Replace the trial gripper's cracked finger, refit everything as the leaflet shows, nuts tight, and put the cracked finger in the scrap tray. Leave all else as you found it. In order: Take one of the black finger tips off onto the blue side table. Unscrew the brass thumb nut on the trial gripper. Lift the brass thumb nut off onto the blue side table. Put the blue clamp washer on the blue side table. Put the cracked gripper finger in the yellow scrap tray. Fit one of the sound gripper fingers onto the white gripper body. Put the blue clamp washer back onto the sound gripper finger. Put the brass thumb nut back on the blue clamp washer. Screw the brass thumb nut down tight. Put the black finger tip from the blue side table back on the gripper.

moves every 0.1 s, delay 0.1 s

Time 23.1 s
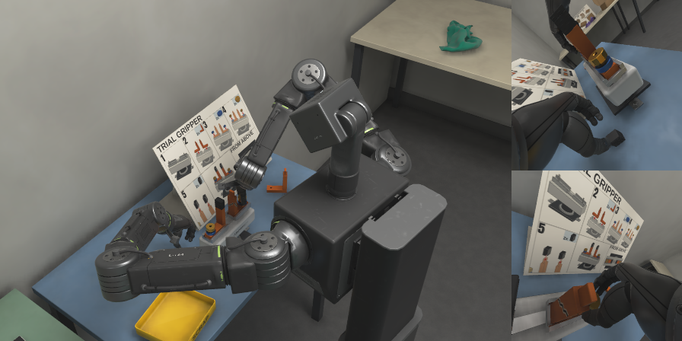C540 R489780555500600500488500599031t513518605i520561605m505561605r492535554l482533549e537692572 L445799529500600500440500420028t512481604i520440605m506441605r492466555l482467549e426728442

R501499499500499500500t500503500i500498500m500499500
Rt502520495i499491498m500491497r500500499l500500499e498492494
R501499500500497500500t505537482i498482493m499483492r500500497l500500498e498491494
R501500501500480500500t507545472i497477490m499479489l501500498e508489500
R501499502500458500500t504538479i498482493m499484492r500500497l501500498
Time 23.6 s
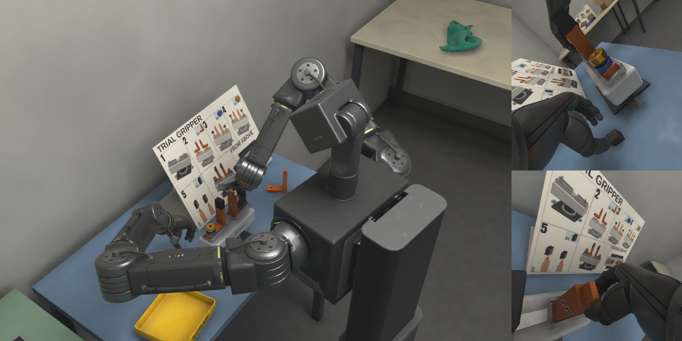C540 R488780554500600500485500599018t514524604i519555604m505555604r492534554l482533549e536690570 L445799528500600501440501420028t512481604i520440605m506441605r492466555l482467549e426729442

R502499502500441500500t503535482i500483494m500486494l501500498e543500527
R502499501500434500500t499532484i502484494m501488495r500500498l500500498e559518541
R502499501500432501500t497527487i500488496m501491496r500500498l500500498e569534545
R501499501500432501500t495519493i500492498m501494498r500500498l500500498e569541539
R502500501500433501500t495512496i500496499m501497499r499500498e558532526
